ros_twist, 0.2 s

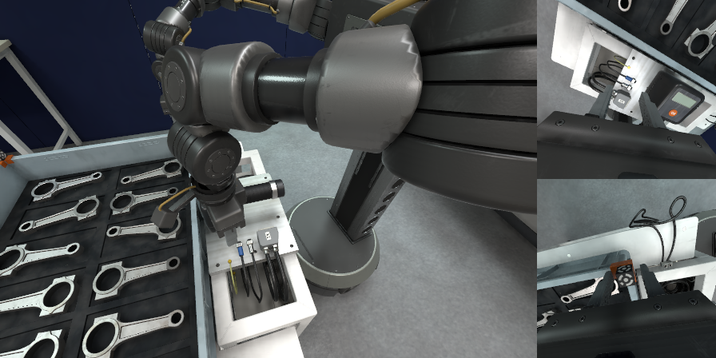R 549 -358 142, 0 0 -100, -99 17 0, 47. L 558 156 231, 0 0 -100, 7 -100 0, 47. Base. Camera 582 393 632, -30 -60 -75, -90 43 1

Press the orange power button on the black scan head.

right_twist: {linear: {x: 0.001, y: 0.000, z: 0.002}, angular: {x: 0.00, y: 0.00, z: 0.00}}
right_gripper: {position: 0.047}
left_twist: {linear: {x: 0.000, y: 0.000, z: 0.000}, angular: {x: 0.00, y: 0.00, z: 0.00}}
left_gripper: {position: 0.047}
cmd_vel: {linear: {x: 0.000, y: 0.000}, angular: {z: 0.00}}
